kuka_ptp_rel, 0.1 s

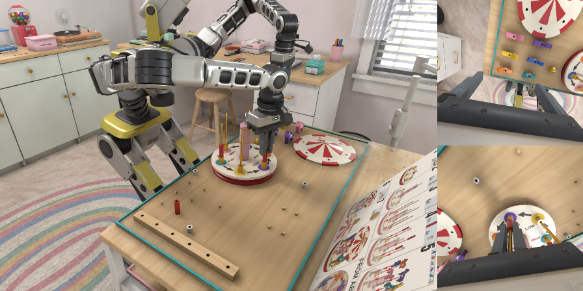R joints 108 18 -110 79 -70 79 80, 498 -65 101, 0 0 -100, -39 -92 0, 13. L joints -26 132 33 113 124 -76 40, 384 270 185, 0 0 -100, 0 -100 0, 110. Torso joints 221. Base. Camera 793 -739 527, -49 72 -50, 83 56 0

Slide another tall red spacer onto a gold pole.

R: GRIP(25.6)
